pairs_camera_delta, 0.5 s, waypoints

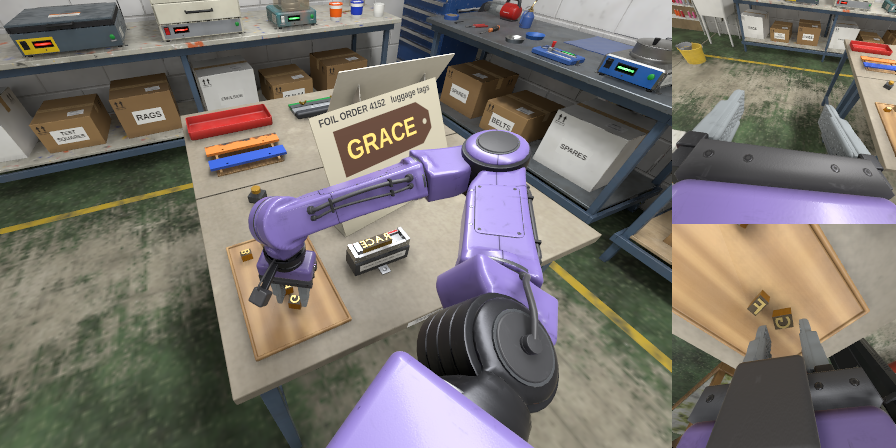R -86 144 612, 0 71 71, 99 11 -11, 38. L -499 225 90, -50 -33 80, 86 -27 43, 94. Base. Head -50 46. Camera 1458, 0 -70 -71

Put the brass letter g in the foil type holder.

R: position x=+0 y=+14 z=+15 rotation rx=+0.1 ry=-0.2 rz=-0.1 | L: position x=+0 y=+0 z=+0 | base forward=+0 left=+0 turn_left=+0.0
